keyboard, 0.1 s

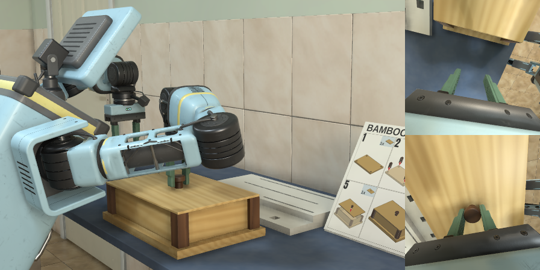R -70 377 1497, -1 100 -2, -82 -2 -58, 33. L -230 320 1721, 1 100 0, -82 1 -58, 53. Base. Camera 503, 0 17 99, 100 2 0

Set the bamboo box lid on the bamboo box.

R> z27
